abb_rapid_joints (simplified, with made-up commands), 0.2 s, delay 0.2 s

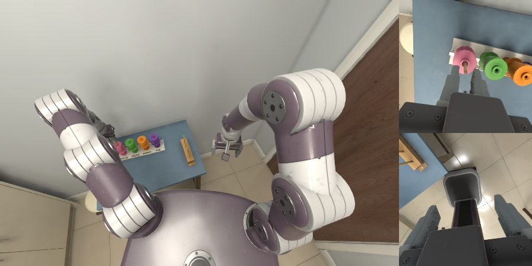R joints -21 12 23 120 0 25 21, 341 -78 290, 0 0 -100, 0 -100 0, 94. L joints 45 58 4 86 8 24 -29, 423 534 179, 15 6 -99, 40 -92 0, 22. Torso joints 856. Base. Camera 14 9 920, 56 5 -83, 9 -100 0
T_ROB_R: MoveAbsJ [-21.3,12.1,23.1,119.6,0.0,25.4,21.3], v10, fine, tool0;
T_ROB_R: g_MoveTo 94.0;
T_ROB_L: MoveAbsJ [45.1,57.5,3.7,86.0,8.2,24.4,-29.0], v10, fine, tool0;
T_ROB_L: g_MoveTo 22.4;
Set_torso [855.8];
Set_base [0.0,0.0,0.0];

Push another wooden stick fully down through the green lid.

T_ROB_R: MoveAbsJ [-21.2,12.1,23.0,119.5,0.0,25.4,21.2], v10, fine, tool0;
T_ROB_L: MoveAbsJ [39.9,47.4,4.2,94.3,5.8,26.3,-21.6], v300, fine, tool0;
Set_base [0.1,-0.1,0.0];
